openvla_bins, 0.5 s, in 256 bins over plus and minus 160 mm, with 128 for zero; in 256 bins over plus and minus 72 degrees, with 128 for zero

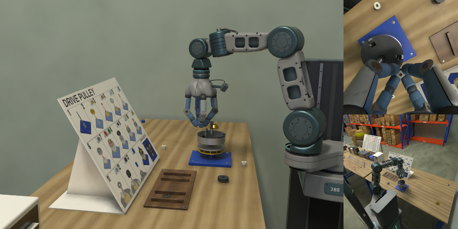R 102 27 1446, 0 98 21, -99 2 -10, 12, tips 0 -16 157, 15 0 157, 0 15 158, -15 0 157. Base. Camera 473, 1 -98 -21

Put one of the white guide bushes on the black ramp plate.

133 131 127 128 128 128 0 128 128 128 128 128 128 128 128 128 128 128 128 128 128 128
